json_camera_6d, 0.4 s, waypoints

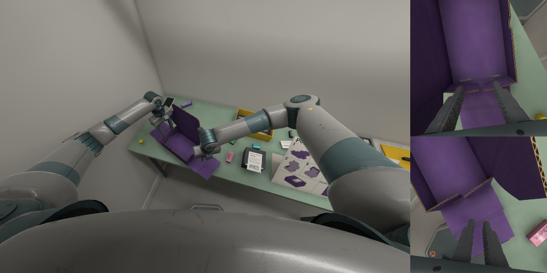R -2 125 782, -7 44 90, 96 -20 18, 17. L -240 -33 886, 6 57 82, -63 66 -41, 60. Base. Head 3 57. Camera 807, 0 -54 -84
{"right": {"position": [-0.002, 0.125, 0.782], "rotation": [-0.257, -0.876, 0.408, 0.964, -0.201, 0.176], "gripper": 0.017}, "left": {"position": [-0.240, -0.033, 0.886], "rotation": [0.777, 0.490, -0.395, -0.627, 0.662, -0.410], "gripper": 0.060}, "base": [0.000, 0.000, 0.000], "head": [0.049, 0.999]}

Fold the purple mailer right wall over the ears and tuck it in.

{"right": {"position": [0.025, 0.150, 0.778], "rotation": [0.086, -0.877, 0.473, 0.996, 0.091, -0.014], "gripper": 0.006}, "left": {"position": [-0.240, -0.024, 0.895], "rotation": [0.777, 0.487, -0.398, -0.627, 0.657, -0.419], "gripper": 0.061}, "base": [0.000, 0.000, 0.000], "head": [0.050, 0.999]}
